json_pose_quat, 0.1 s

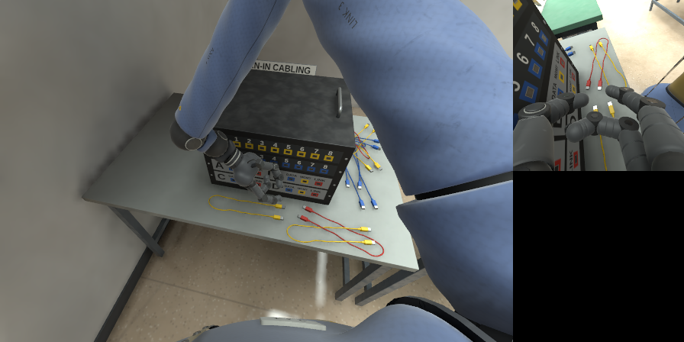R 551 -132 952, -24 -69 -68, -82 52 -23, 3, tips 0 -27 169, 15 21 178, -15 -25 119. Base. Head -7 49. Camera 135 -12 1563, 64 -8 -76, -13 -99 0
{"arm": {"position": [0.551, -0.132, 0.952], "rotation": [0.283, 0.402, -0.825, 0.278], "gripper": 0.003, "thumb": [0.000, -0.027, 0.169], "index": [0.015, 0.021, 0.178], "middle": [-0.015, -0.025, 0.119]}, "base": [0.000, 0.000, 0.000], "head": [-0.126, 0.862]}

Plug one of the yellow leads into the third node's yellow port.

{"arm": {"position": [0.551, -0.131, 0.892], "rotation": [0.287, 0.341, -0.847, 0.290], "index": [0.015, 0.021, 0.179]}}
